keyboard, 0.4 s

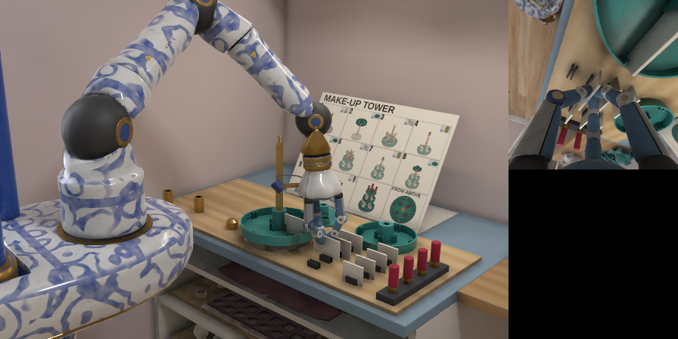R 145 564 1281, 10 99 -10, 70 0 71, 0, tips 0 -10 146, 5 4 146, -5 4 145. Camera 626, 0 31 95, 100 0 0

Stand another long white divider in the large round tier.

> d31 r53 w43 z30
